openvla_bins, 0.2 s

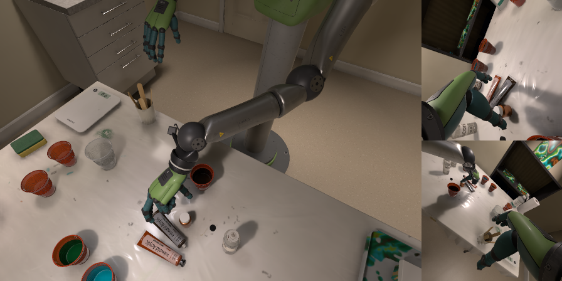R -135 -292 726, 0 59 81, -44 72 -53, 96, tips 15 -12 123, 21 106 124, 4 106 125, -13 107 122, -28 104 102. L -112 180 629, 14 78 60, 86 -40 32, 96, tips 15 12 123, 24 -105 124, 6 -106 125, -10 -40 66, -21 -39 60. Camera 699, 0 -59 -81

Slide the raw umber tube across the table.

128 128 128 128 128 128 255 128 128 128 128 128 128 128 128 128 128 128 128 128 128 128 120 134 135 128 128 128 255 128 128 128 128 128 128 128 128 128 128 128 128 128 128 128
